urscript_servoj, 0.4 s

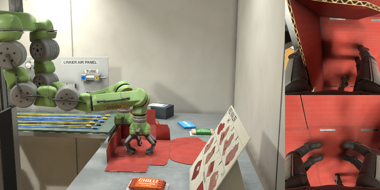R joints -14 15 56 23 143 114 -23, 582 -71 1, 1 0 -100, -100 2 -1, 46, tips 19 -31 131, 18 31 130, -18 31 130, -18 -32 131. L joints -19 -1 49 62 126 140 -37, 496 51 14, 1 0 -100, 100 -3 1, 126, tips 18 74 147, 18 -73 147, -18 -73 147, -18 74 147. Torso joints 685. Base. Camera 702 -1568 531, -7 98 -17, 100 7 -1
servoj([-0.2435, 0.2556, 0.9744, 0.4022, 2.4879, 1.9892, -0.3943]) # right
rq_move(161) # right
set_thumb([0.019, -0.031, 0.131]) # right
set_index([0.018, 0.031, 0.130]) # right
set_middle([-0.018, 0.031, 0.130]) # right
set_ring([-0.018, -0.032, 0.131]) # right
servoj([-0.3356, -0.0229, 0.8535, 1.0757, 2.1975, 2.4490, -0.6388]) # left
rq_move(0) # left
set_thumb([0.018, 0.074, 0.147]) # left
set_index([0.018, -0.073, 0.147]) # left
set_middle([-0.018, -0.073, 0.147]) # left
set_ring([-0.018, 0.074, 0.147]) # left
set_torso([0.685])
set_base([0.000, 0.000, 0.0000])

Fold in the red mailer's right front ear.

servoj([-0.2008, 0.0400, 1.2396, 0.4572, 2.3900, 2.1568, -0.5352]) # right
rq_move(158) # right
set_thumb([0.018, -0.032, 0.131]) # right
set_index([0.018, 0.032, 0.132]) # right
set_middle([-0.018, 0.035, 0.133]) # right
set_ring([-0.018, -0.031, 0.131]) # right
servoj([-0.3296, 0.0083, 0.8149, 1.0407, 2.2191, 2.4361, -0.6314]) # left
set_index([0.018, -0.074, 0.147]) # left
set_middle([-0.018, -0.074, 0.146]) # left
set_ring([-0.018, 0.073, 0.147]) # left
set_torso([0.684])
set_base([0.000, 0.000, 0.0003])
